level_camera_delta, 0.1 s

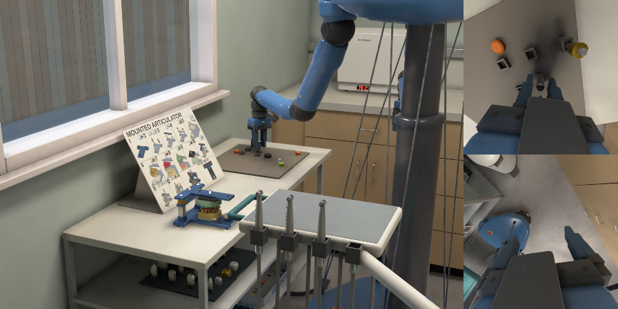R 771 680 2658, 0 100 0, 82 0 57, 94. L 114 721 2523, 0 100 0, 82 0 57, 32. Base. Camera 1563, 0 29 96, 100 1 0

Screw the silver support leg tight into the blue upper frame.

R500500500 L500500500500500500468 B500500500
